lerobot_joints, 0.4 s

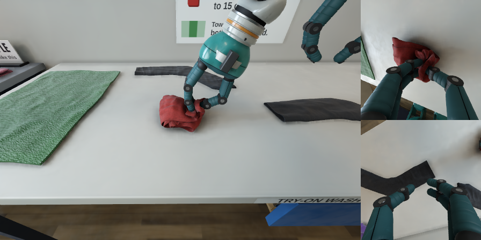R joints 83 69 -71 95 95 -87 -27, 486 -284 968, -1 0 -100, 33 94 -1, 24, tips 0 -21 145, 12 20 146, -12 20 146. L joints 96 4 -89 55 -96 96 -26, 469 -34 864, 4 40 -91, -9 -91 -41, 0, tips 0 13 145, 12 -4 147, -12 -5 147. Torso joints 483. Base. Head 0 40. Camera 193 0 1048, 77 0 -64, 0 -100 0
{"right_j1.pos": 83.5, "right_j2.pos": 69.1, "right_j3.pos": -70.8, "right_j4.pos": 94.7, "right_j5.pos": 94.6, "right_j6.pos": -87.4, "right_j7.pos": -26.9, "right_grip.pos": 19, "right_thumb_x.pos": 0.0, "right_thumb_y.pos": -21.3, "right_thumb_z.pos": 145.1, "right_index_x.pos": 11.5, "right_index_y.pos": 20.3, "right_index_z.pos": 146.4, "right_middle_x.pos": -11.5, "right_middle_y.pos": 20.2, "right_middle_z.pos": 146.3, "left_j1.pos": 96.3, "left_j2.pos": 4.1, "left_j3.pos": -89.3, "left_j4.pos": 54.7, "left_j5.pos": -96.0, "left_j6.pos": 95.7, "left_j7.pos": -25.6, "left_grip.pos": 0, "left_thumb_x.pos": 0.0, "left_thumb_y.pos": 13.0, "left_thumb_z.pos": 144.6, "left_index_x.pos": 11.5, "left_index_y.pos": -4.1, "left_index_z.pos": 147.0, "left_middle_x.pos": -11.5, "left_middle_y.pos": -4.6, "left_middle_z.pos": 146.9, "t1.pos": 483.2, "forward.pos": 0.0, "left.pos": 0.0, "turn_left.pos": 0.0, "pan.pos": -0.1, "tilt.pos": 40.1}

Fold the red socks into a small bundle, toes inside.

{"right_j1.pos": 83.5, "right_j2.pos": 69.1, "right_j3.pos": -70.8, "right_j4.pos": 94.7, "right_j5.pos": 94.6, "right_j6.pos": -87.4, "right_j7.pos": -26.9, "right_grip.pos": 19, "right_thumb_x.pos": 0.0, "right_thumb_y.pos": -21.2, "right_thumb_z.pos": 145.1, "right_index_x.pos": 11.5, "right_index_y.pos": 20.1, "right_index_z.pos": 146.3, "right_middle_x.pos": -11.5, "right_middle_y.pos": 20.9, "right_middle_z.pos": 146.6, "left_j1.pos": 96.2, "left_j2.pos": 3.7, "left_j3.pos": -89.4, "left_j4.pos": 54.0, "left_j5.pos": -96.1, "left_j6.pos": 95.6, "left_j7.pos": -25.8, "left_grip.pos": 0, "left_thumb_x.pos": 0.0, "left_thumb_y.pos": 0.5, "left_thumb_z.pos": 137.6, "left_index_x.pos": 11.5, "left_index_y.pos": 4.4, "left_index_z.pos": 140.5, "left_middle_x.pos": -11.5, "left_middle_y.pos": 3.4, "left_middle_z.pos": 140.4, "t1.pos": 483.1, "forward.pos": 0.1, "left.pos": -0.1, "turn_left.pos": 0.0, "pan.pos": -0.1, "tilt.pos": 40.1}
